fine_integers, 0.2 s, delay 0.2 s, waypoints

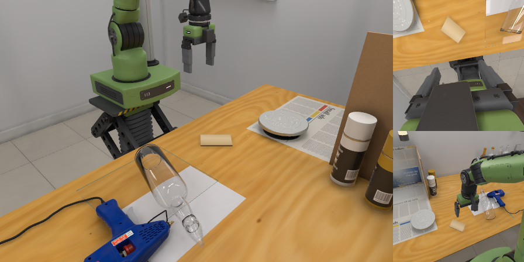R 335 52 263, 0 0 -100, 0 -100 0, 94. Camera 941 -604 543, -59 63 -51, 73 68 0
33519,5236,26344,31402,4,-15,9400

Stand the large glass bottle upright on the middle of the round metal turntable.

33840,4165,25344,31402,4,-15,9400
